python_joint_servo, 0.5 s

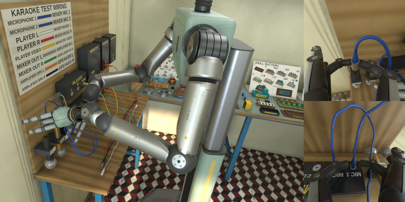R joints 30 6 -42 80 -53 -76 7, 576 0 134, 35 2 -94, 5 100 4, 24, tips 0 -22 129, 23 92 138, 0 19 131, -23 91 138. L joints 4 27 -21 110 -8 -35 112, 652 152 297, 88 -29 -37, -35 -93 -13, 12, tips 0 18 128, 23 -86 142, 0 -12 131, -23 -78 145. Torso joints 936. Base. Camera 278 898 821, -6 -88 -48, -100 2 9
right.servo_j([0.517, 0.108, -0.730, 1.388, -0.922, -1.320, 0.115])
right.gripper.move(0.024)
right.move_thumb(0.000, -0.022, 0.129)
right.move_index(0.023, 0.092, 0.138)
right.move_middle(0.000, 0.019, 0.131)
right.move_ring(-0.023, 0.091, 0.138)
left.servo_j([0.078, 0.465, -0.371, 1.915, -0.134, -0.603, 1.963])
left.gripper.move(0.012)
left.move_thumb(0.000, 0.018, 0.128)
left.move_index(0.023, -0.086, 0.142)
left.move_middle(0.000, -0.012, 0.131)
left.move_ring(-0.023, -0.078, 0.145)
torso.move(0.936)
base.move(0.000, 0.000, 0.000)

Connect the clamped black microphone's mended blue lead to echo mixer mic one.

right.servo_j([0.299, 0.099, -0.724, 1.673, -0.995, -1.522, 0.212])
right.gripper.move(0.020)
right.move_thumb(0.000, -0.019, 0.129)
right.move_index(0.023, 0.103, 0.129)
right.move_middle(0.000, 0.018, 0.131)
right.move_ring(-0.023, 0.103, 0.128)
left.servo_j([0.119, 0.431, -0.392, 1.829, -0.122, -0.566, 1.936])
left.gripper.move(0.000)
left.move_thumb(0.000, 0.008, 0.123)
left.move_index(0.023, -0.087, 0.141)
left.move_middle(0.000, 0.005, 0.120)
left.move_ring(-0.023, -0.075, 0.146)
